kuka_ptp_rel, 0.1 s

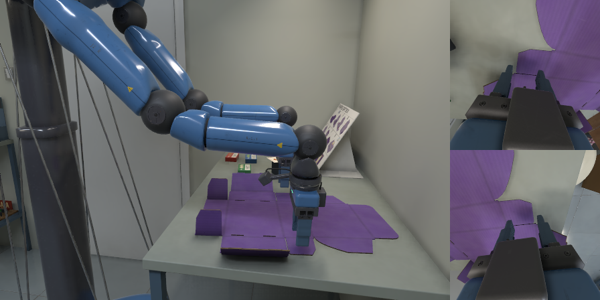R joints 1 37 49 5 -86 -4, 638 -202 49, -1 9 -100, 5 -99 -9, 50. L joints -5 32 57 5 -89 8, 620 150 50, 0 -9 -100, 5 -99 9, 50. Torso joints 756. Base. Camera 544 -873 412, -12 96 -24, 99 12 0

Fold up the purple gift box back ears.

L: PTP_REL {A1 0.00, A2 -0.08, A3 0.18, A4 0.00, A5 -0.08, A6 0.01}
